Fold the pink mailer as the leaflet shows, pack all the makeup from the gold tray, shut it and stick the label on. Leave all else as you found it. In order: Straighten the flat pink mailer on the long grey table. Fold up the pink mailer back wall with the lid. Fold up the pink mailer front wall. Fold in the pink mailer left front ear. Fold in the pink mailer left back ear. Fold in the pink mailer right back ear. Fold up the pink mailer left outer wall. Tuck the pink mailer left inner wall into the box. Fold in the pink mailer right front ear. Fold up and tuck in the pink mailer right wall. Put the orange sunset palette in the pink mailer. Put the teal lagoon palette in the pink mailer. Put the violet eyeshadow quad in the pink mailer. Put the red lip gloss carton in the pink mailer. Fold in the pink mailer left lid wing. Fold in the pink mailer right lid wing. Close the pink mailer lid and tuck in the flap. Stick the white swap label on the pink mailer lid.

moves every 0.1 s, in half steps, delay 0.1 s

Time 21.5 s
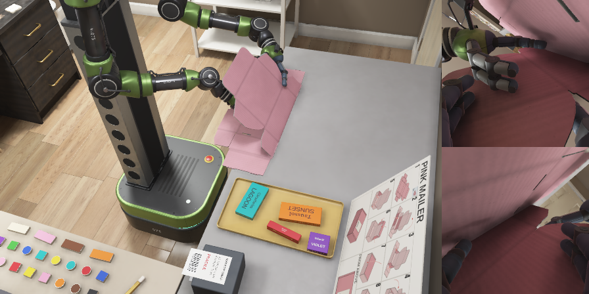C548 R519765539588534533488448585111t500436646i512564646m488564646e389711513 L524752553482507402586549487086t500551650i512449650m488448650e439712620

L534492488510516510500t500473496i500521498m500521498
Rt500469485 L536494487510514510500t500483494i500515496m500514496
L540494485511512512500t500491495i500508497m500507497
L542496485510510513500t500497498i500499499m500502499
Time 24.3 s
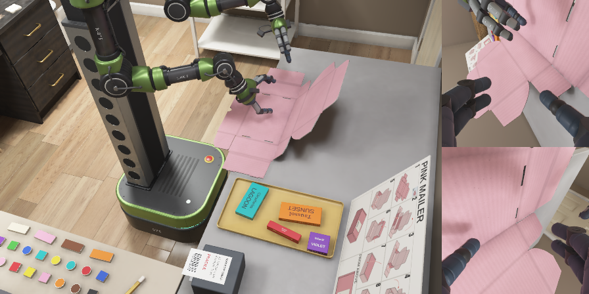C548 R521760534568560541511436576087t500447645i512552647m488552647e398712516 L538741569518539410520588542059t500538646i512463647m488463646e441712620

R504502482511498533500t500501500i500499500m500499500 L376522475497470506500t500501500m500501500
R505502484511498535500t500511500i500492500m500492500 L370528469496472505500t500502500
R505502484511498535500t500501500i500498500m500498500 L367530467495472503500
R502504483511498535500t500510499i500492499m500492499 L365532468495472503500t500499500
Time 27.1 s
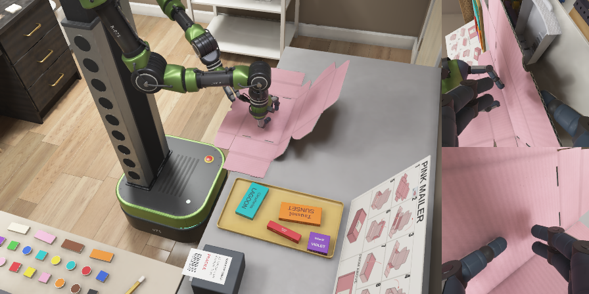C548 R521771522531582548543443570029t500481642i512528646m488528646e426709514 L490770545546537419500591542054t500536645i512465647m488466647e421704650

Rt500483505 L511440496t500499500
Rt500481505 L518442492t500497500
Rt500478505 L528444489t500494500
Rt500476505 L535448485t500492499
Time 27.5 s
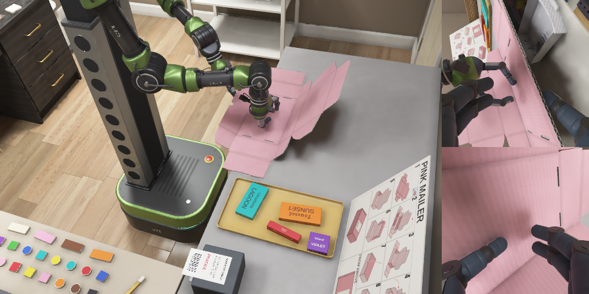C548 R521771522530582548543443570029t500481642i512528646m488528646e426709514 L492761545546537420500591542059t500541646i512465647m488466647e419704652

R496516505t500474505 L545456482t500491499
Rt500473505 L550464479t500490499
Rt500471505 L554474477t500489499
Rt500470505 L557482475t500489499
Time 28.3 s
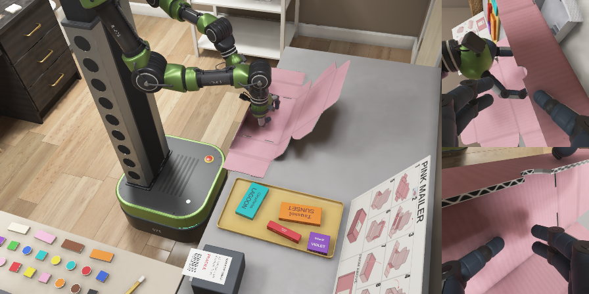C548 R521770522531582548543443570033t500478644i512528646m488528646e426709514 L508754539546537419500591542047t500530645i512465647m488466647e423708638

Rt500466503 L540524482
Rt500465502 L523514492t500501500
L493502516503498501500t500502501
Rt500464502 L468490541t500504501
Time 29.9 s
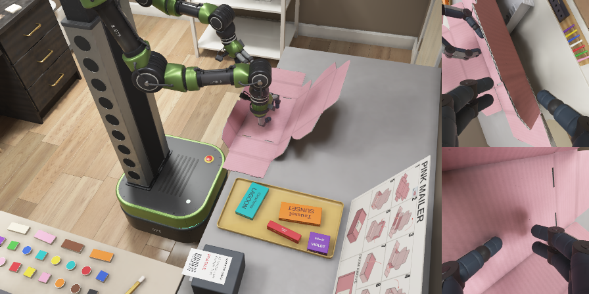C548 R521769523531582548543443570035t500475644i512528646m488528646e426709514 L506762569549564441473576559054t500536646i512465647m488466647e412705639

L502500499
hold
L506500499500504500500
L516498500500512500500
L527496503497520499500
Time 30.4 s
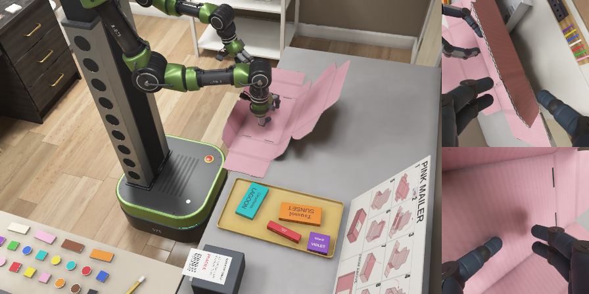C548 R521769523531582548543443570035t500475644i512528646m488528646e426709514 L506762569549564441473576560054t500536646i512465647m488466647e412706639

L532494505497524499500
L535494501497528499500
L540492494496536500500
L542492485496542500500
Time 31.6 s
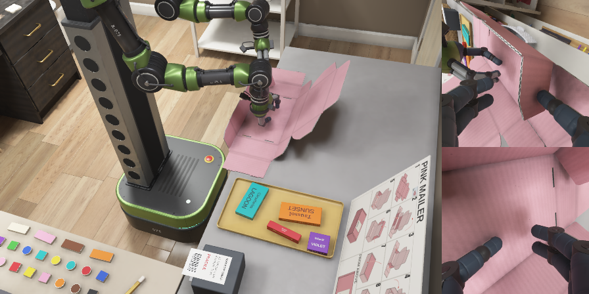C548 R521769523531582548543443570035t500475644i512528646m488528646e426709514 L519758559501559419512580559053t500535645i512465647m488466647e434712622

L470502430500522500500
L456508438500520500500
L445514451500518500500
L445516464500516500500t500500501
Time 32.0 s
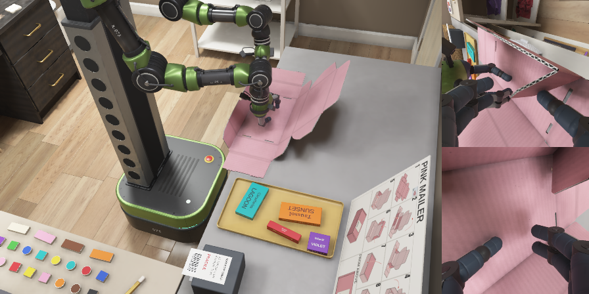C548 R521769523531582548543443570035t500475644i512528646m488528646e426709515 L514758549491559420519580557053t500535645i512465647m488466647e439712621

L461512480
L489504492499500503500
L518496504497484504500
L536490512497468506500
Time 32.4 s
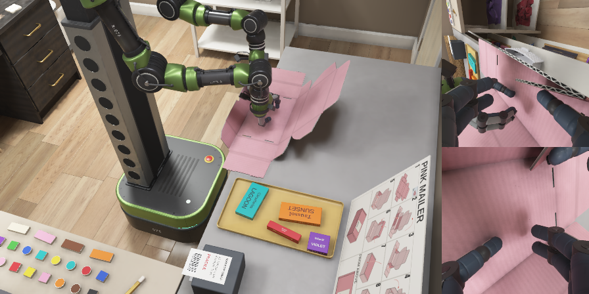C548 R521769523531582548543443570035t500475644i512528646m488528646e426709514 L509760546487559420521580556053t500536646i512465647m488466647e437712622

L544490521497458506500
L542490527497454506500
L540492530497454506500
L535494533495454507500
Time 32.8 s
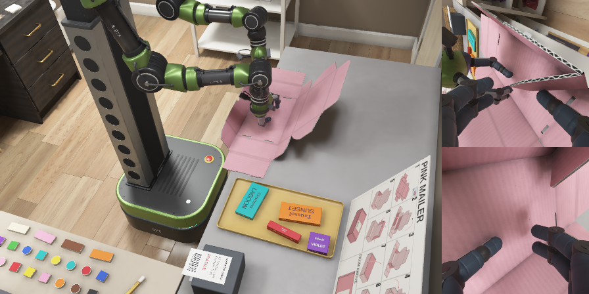C548 R521769523531582548543443570035t500475644i512528646m488528646e426709514 L517758550506557418504582557053t500535646i512465647m488466647e435712622

L527498535494456506500
L522500538492456507500
L516502541492454507500
L516498541492466502500
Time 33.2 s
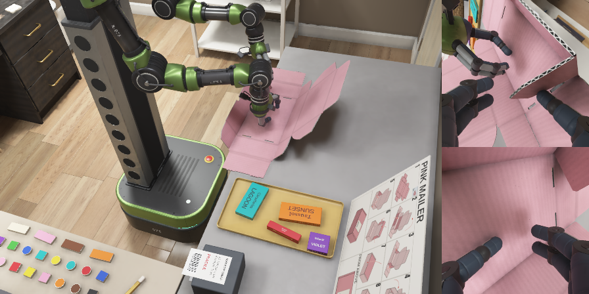C548 R521769523531582548543443570035t500475644i512528646m488528646e426709514 L521758556524554419487584552053t500535646i512465647m488466647e430711624

L513488543495494496500
L516478541498520488500
L522478538497538483500
L529482532496544481500
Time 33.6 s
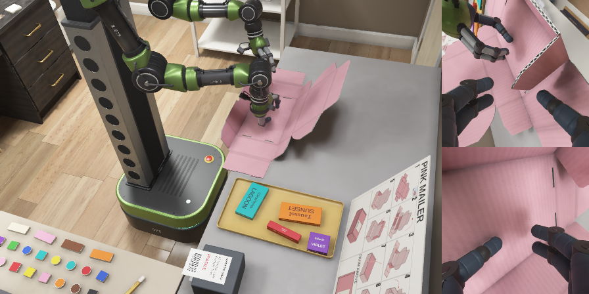C548 R521769523531582548543443570035t500475644i512528646m488528646e426709514 L523755562526551418490586550053t500535646i512465647m488466647e428711624

L541492525495546482500
L552498519495546482500
L561506514492546482500
L566508511492546482500
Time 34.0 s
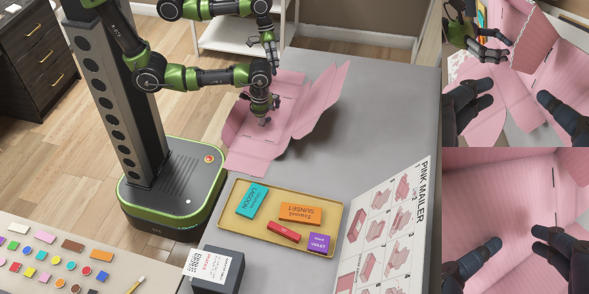C548 R521769523531582548543443570035t500475644i512528646m488528646e426709514 L530754567506546411514588546053t500535646i512465647m488466647e439712620

L568510510492546482500
L569512509492544482500
L573512507493544483500
L579516502493542483500
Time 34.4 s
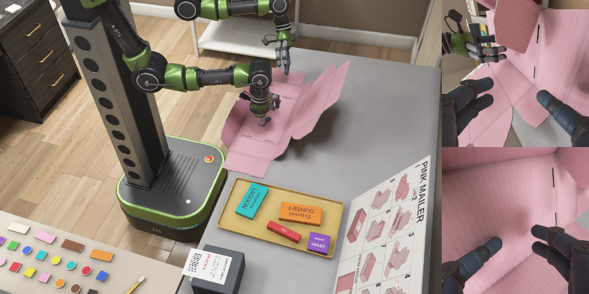C548 R521769523531582548543443570035t500475644i512528646m488528646e426709514 L539755568490542410531588537053t500535646i512465647m488466647e451711619

L588518494492540482500
L593524482490536483500
L594528468491530484500
L579530453492524486500
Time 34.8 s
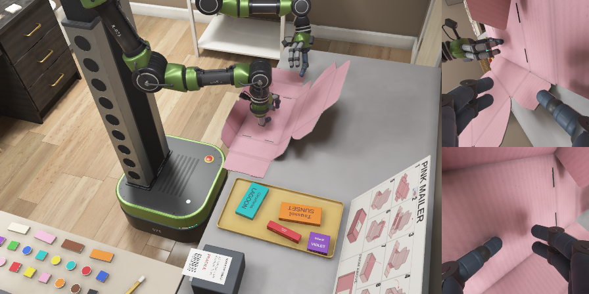C548 R521769523531582548543443570035t500475644i512528646m488528646e426709514 L553758568474539411546586524053t500535646i512465647m488466647e472707618

L553528438494516490500
L522524428496510493500
L492520420
L477516426501502497500
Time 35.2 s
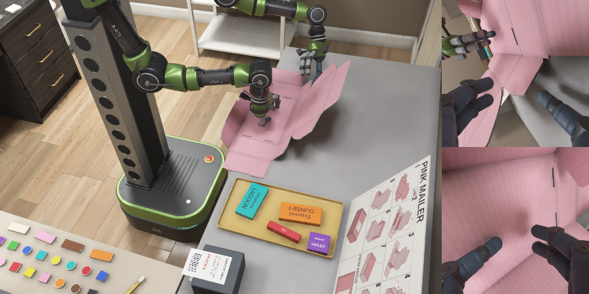C548 R522769523531582548543443570035t500475644i512528646m488528646e426709515 L561763558467537413552584516053t500535646i512465647m488466647e489698614

L478510448
hold
hold
hold
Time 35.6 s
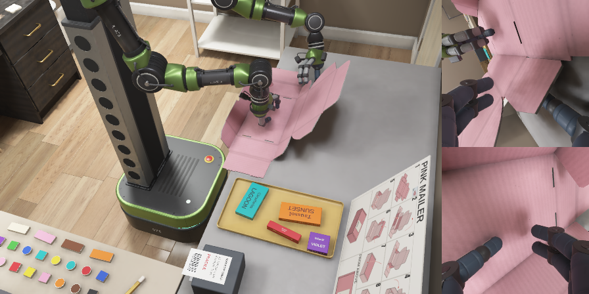C548 R521769523531582548543443570035t500475644i512528646m488528646e426709515 L558764551467537413553583516053t500535646i512465647m488466647e488699611

hold
hold
L501500497
L502502495
L503502494
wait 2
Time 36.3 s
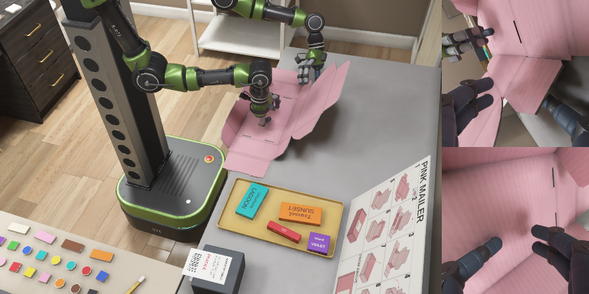C548 R521769523531582548543443570035t500475644i512528646m488528646e426709514 L558765550467537413553583516053t500535646i512465647m488466647e488699611

hold
L486490512
L473480525
L462476530
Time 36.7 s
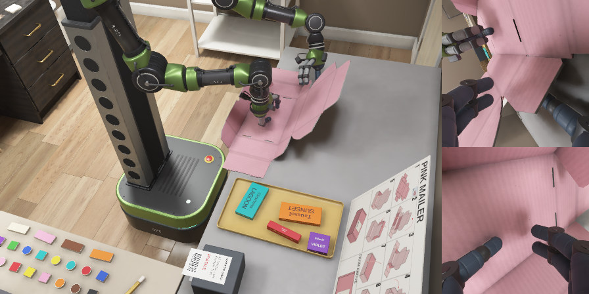C548 R522769523531582548543443570035t500475644i512528646m488528646e426709514 L558764551467537413553583516053t500535646i512465647m488466647e485700612

L456476527
L452478517
L449480508
L449484499
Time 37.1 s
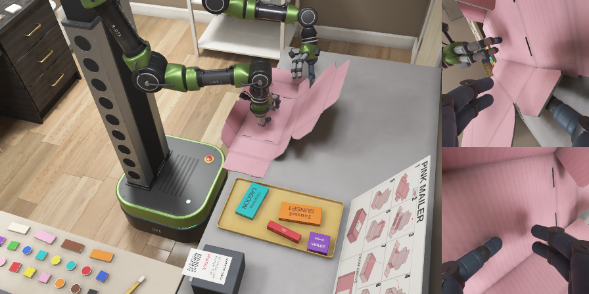C548 R521769523531582548543443570035t500475644i512528646m488528646e426709514 L551760555468538413554583516054t500536646i512465647m488466647e476705614

L449486492
L451488482t500499499
L451490475
L454492459
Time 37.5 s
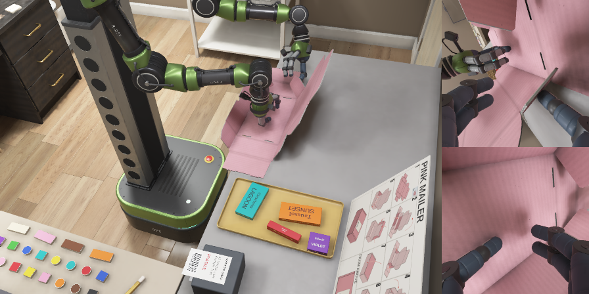C548 R522769523531582548543443570035t500475644i512528646m488528646e426709514 L544758555468538413553583516054t500536646i512465647m488466647e469707615

L458494446
L466498432t500498500
L479506425
L495516425
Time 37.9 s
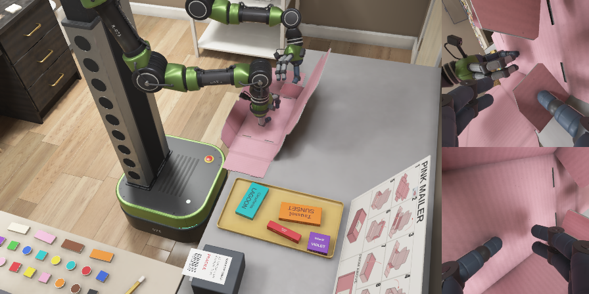C548 R522769523531582548543443570035t500475644i512528646m488528646e426709514 L537757547468538413553583516054t500536645i512465647m488466647e463709614

L508522429
L511520450
L508510477501498502500
L500492525502494503500
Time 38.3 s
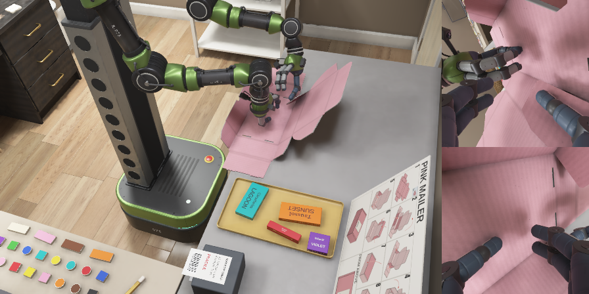C548 R521769523531582548543443570035t500475644i512528646m488528646e426709515 L537759537467537413553583516052t500534645i512465647m488466647e466708610

L496478566503490505500t500501501
L509478589504480511500
L522486588505472518500i500501500m500501500
L521484575513466523500
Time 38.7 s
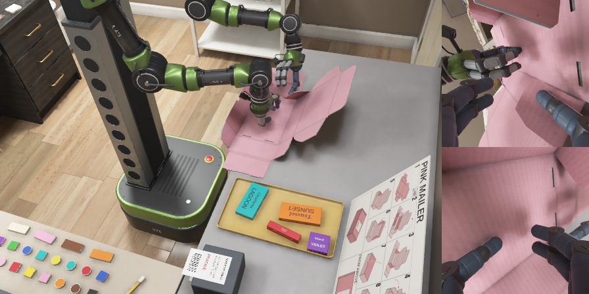C548 R521769523531582548543443570035t500475644i512528646m488528646e426709514 L537757544471538412550584520052t500535646i512465647m488466647e463709613

R493524499 L510478559518464524500t500499500
R499506503 L489468538525464525500t500495499i500503500m500503500
R505484504502500499500t500462500i500501500m500501500 L472464520525462525500t500497500
R497460486506496494500t500464500 L459462500526462522500t500493498i500505499m500505499
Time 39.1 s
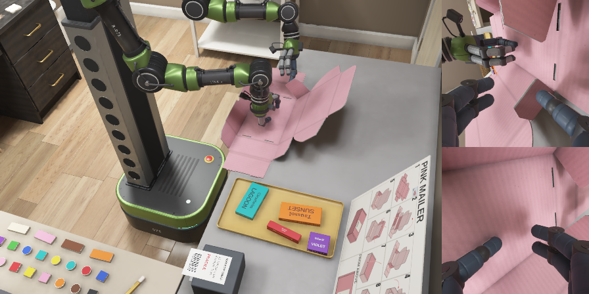C548 R522769523531582548543443570037t500474644i512528646m488528646e426709515 L540754555483542411534587535051t500534646i512466647m488466647e459710616

R480440461511494487500t500468499i500502500m500502500 L453466481526462522500t500499500i500503500m500503500
R460436428517490477500t500479498 L451476458528464521500t500494499i500504499m500504499
R446436409522486469500t500490498i500501500m500501500 L455486440528464521500t500500501i500502501m500502501
R441448391523484464500t500520500i500492498m500492498 L461496426530466520500t500494499i500504499m500504499
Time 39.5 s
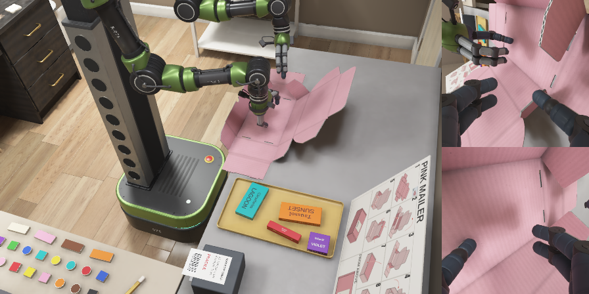C548 R519760517534577554536436568074t500439645i512529646m488529646e420710513 L533749552497555417511583555041t500529645i512471646m488471646e451711616

R444462380525482463500t500505501i500503500m500503500 L467508420531466522500t500500501i500502501m500502501
R454482372524482461500t500512501 L473526419532466524500t500494499i500504499m500504499
R464496367521482460500t500512500i500508501m500508501 L478546420530466525500t500500501i500502501m500502501
R478510363520482461500t500512500 L484566422530466525500t500495499i500504499m500504499
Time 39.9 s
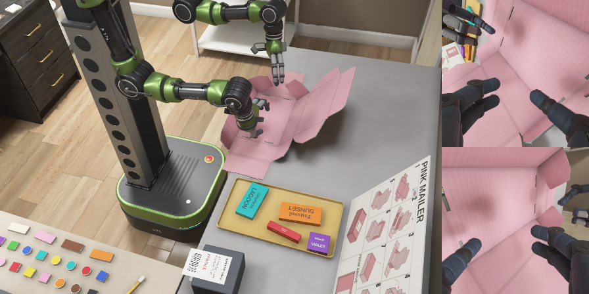C548 R512754501541562566518423561064t500448646i512529646m488529646e414711511 L528750541503567426492574567036t500526645i512473646m488474646e453711613

R491520365518480462500t500512500m500503500 L485580428527468524500t500501500i500501500m500501500
R516526377514480464500t500503500i500498500m500498500 L487584441523474521500t500501500
R539530393510478469500t500511498i500490498m500490498 L487582457519480517500m500499501
R563532421504478475500t500502500i500499500m500499500 L488572475512486509500
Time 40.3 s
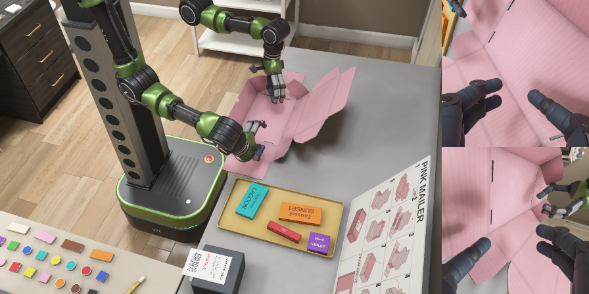C548 R510756479545545577495415552055t500461646i512533646m488533646e419709502 L526762529506578438470560574031t500524645i512476646m488476646e460709604

R579532449500478479500t500502500i500503500m500503500 L488560491
R577530486498482485500 L490540499
R571528520497486490500
R557526553 L496520500t500511505
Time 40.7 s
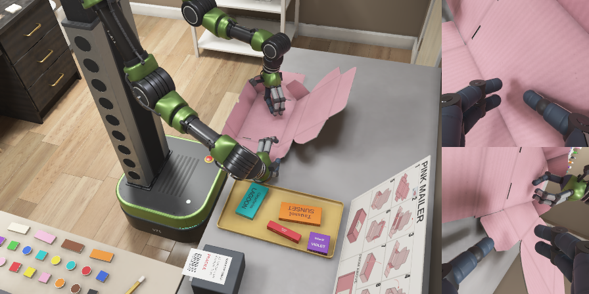C548 R521761469540537584477416548051t500465645i512532646m488532646e434701487 L525771527507582443463555575024t500516642i512476646m488475647e462707601

R545524569 Lt500515506
R528516558499500498500 Lt500519507
Lt500522507
Lt500524507
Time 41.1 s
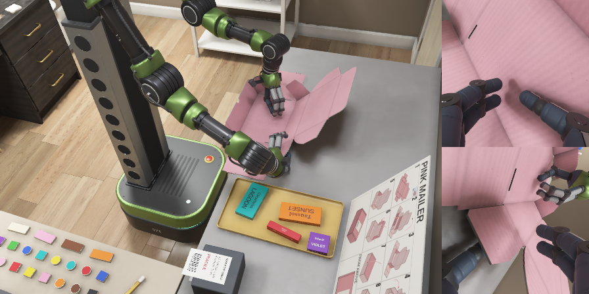C548 R529765478538537585474417549052t500464645i512534646m488534646e439699488 L524772527507582443463555575021t500514641i512476646m488475647e462708601

Lt500526507
L496518497499500503500t500528507
Lt500530507
Lt500531506
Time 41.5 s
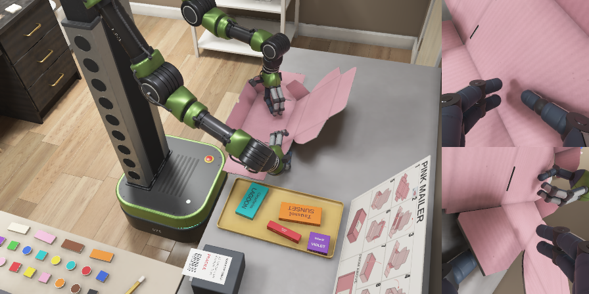C548 R530765479538537585473417549052t500464645i512534646m488534646e439700489 L525771527507582443463555575024t500516643i512476646m488475647e463707601

Lt500533506
Lt500533505
R502502499 Lt500534505
Lt500535504
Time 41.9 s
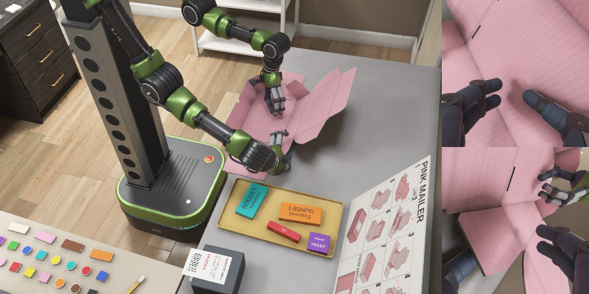C548 R530765479538537585474417549052t500464645i512534646m488534646e439700489 L525770526507582443463555575025t500518644i512476646m488475647e463707601

Lt500536504
R503500501 Lt500536503
Lt500537503
Lt500537503
Lt500537503
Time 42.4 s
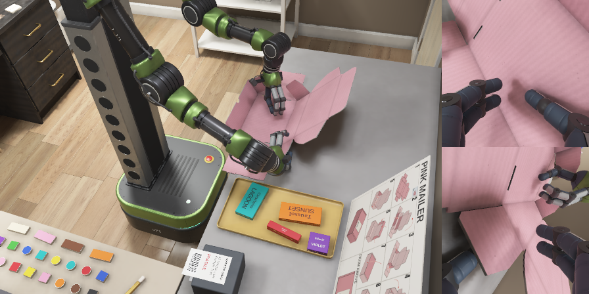C548 R530765479538537585473417549052t500464645i512534646m488534646e439700489 L525770526507582443463555575028t500521644i512476646m488475647e463707600

R490492494 Lt500537502
R469480485 Lt500538502
R454474484500498500500
R447472495
R452474509
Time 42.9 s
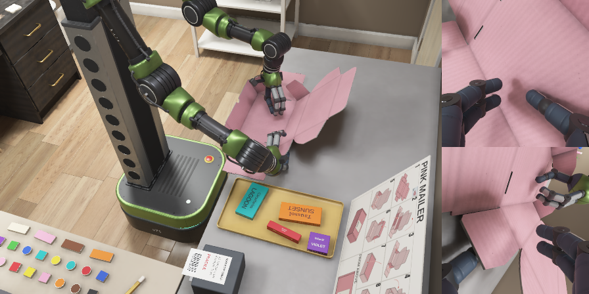C548 R526763478538537585474417549052t500464645i512534646m488534646e436701490 L525770526507582443463555575029t500522644i512476646m488475647e463707600

R457478522
R462480530t500501500
R466482537
R472484543t500502500
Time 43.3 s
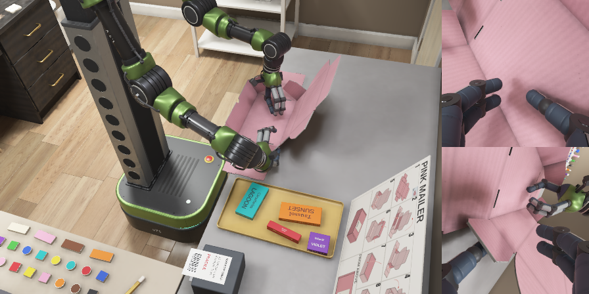C548 R519759480538537585473417549053t500463645i512534646m488534646e429705495 L525770526507582443463555575029t500522644i512476646m488475647e463707600

R477488549
R488490557
R500490564
R514494570t500502500
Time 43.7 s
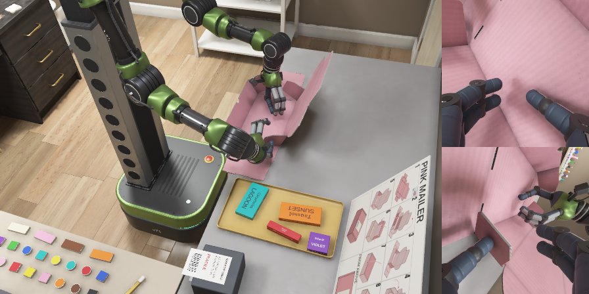C548 R515757487538537585473417549053t500464645i512534646m488534646e422708500 L525770526507582443463555575029t500522644i512476646m488475647e463707600

R530502570t500503500
R542512563
R553522550
R547522535
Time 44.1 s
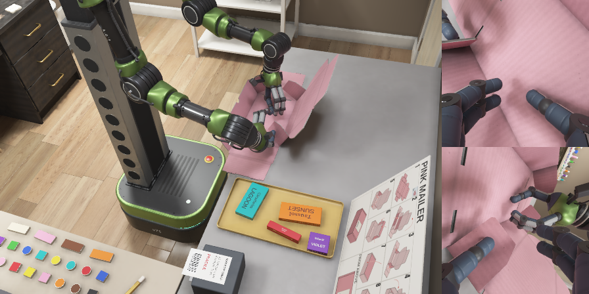C548 R520758499538537585473417548050t500466645i512534646m488534646e422709504 L525770526507582443463555575029t500522644i512476646m488475647e463707600

R532516521
R501500497501504502500t500499500
R463482466500508504500
R445476439503514510500t500498500
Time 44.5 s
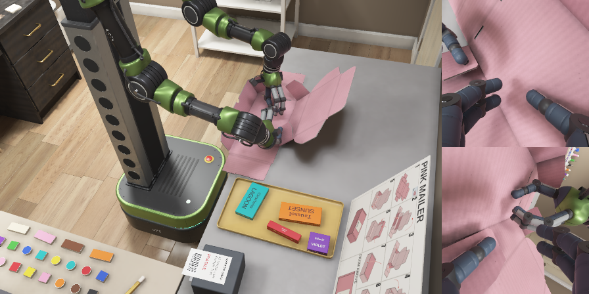C548 R524760502538537585473417548050t500467645i512534646m488534646e425708504 L525770526507582443463555575029t500522644i512476646m488475647e463707600

R449482421508524514500t500498500
R468488426510526517500t500495500i500504500m500503500
R486490446509522516500
R499486466508516514500t500494500i500506500m500506500
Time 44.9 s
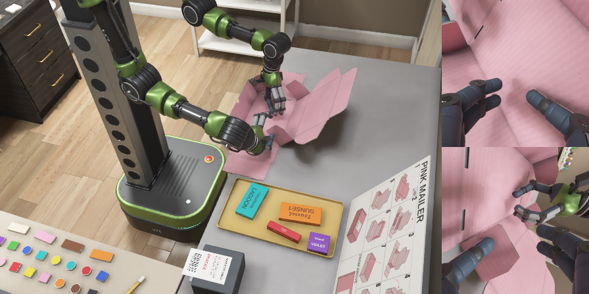C548 R517757491544537582484414548052t500465645i512534646m488534646e420709504 L525770526507582443463555575029t500522644i512476646m488475647e463707600

R507486475506512510500
R512488480505508509500t500495500i500506500m500506500
R516494480504506507500
R522500478503504505500t500495500i500506500m500506500
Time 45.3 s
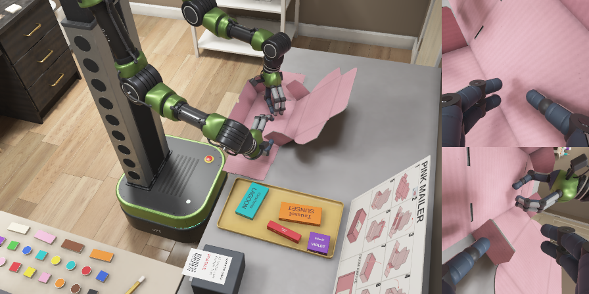C548 R517755486548537579494411546064t500459645i512540646m488540646e421709502 L525770526507582443463555575029t500522644i512476646m488475647e463707600

R527506475t500496500
R532512475500500500500t500494500i500505500m500506500
R534514479498496497500
R534514483497492490500t500494500i500506500m500506500
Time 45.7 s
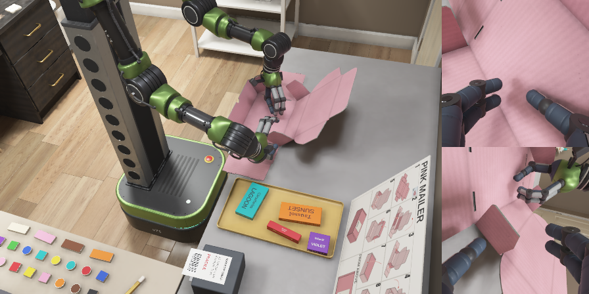C548 R522755482549537579496411544076t500453645i512546646m488546646e427706497 L525770526507582443463555575030t500522644i512476646m488475647e463707600

R535514489493488483500
R532514500490484478500t500495500i500506500m500505500
R531514510489480476500
R528512526490480474500t500496500i500504500m500504500
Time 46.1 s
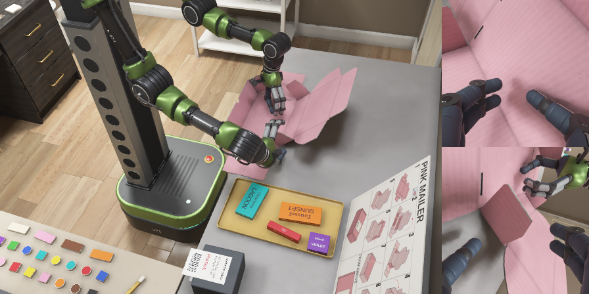C548 R527758480546535581485413547087t500447646i512552646m488551646e432704494 L525770526507582443463555575030t500522644i512476646m488475647e463707600

R528510542491482475500
R524508560490486478500t500497500i500502500m500503500
R523506579491490480500
R519506574491494484500t500499500
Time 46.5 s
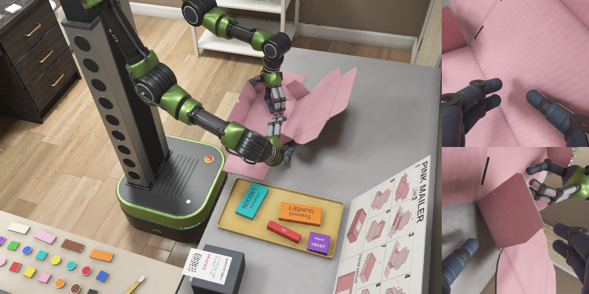C548 R531759485543534584470418549093t500444646i512554646m488554646e433704495 L525770526507582443463555575030t500522644i512476646m488475647e463707600

R511504551i500501500
hold
R502500508
hold
